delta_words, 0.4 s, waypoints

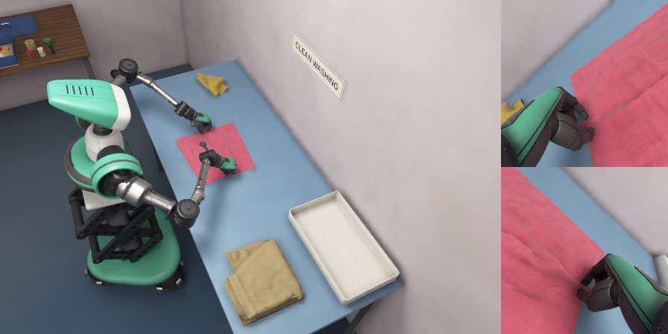R -83 1506 1197, -1 100 0, 88 1 48, 0, tips 16 41 123, 16 55 124, 7 45 63, -10 43 56, -22 42 51. L -217 1506 1484, 0 100 1, -89 1 -45, 8, tips 15 -30 124, 16 -63 125, 6 -43 72, -10 -41 64, -21 -39 58. Base. Camera 2320, 2 77 63, 100 -2 0

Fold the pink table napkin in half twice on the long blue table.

R left 1 down 6 near 1 tipleft 1 open 1t504528485i506471484m500500501r500500500l501499500 L left 1 down 6 tipleft 1 close 8t501491498i501509498m500500497r500500497l500500498 B500500500
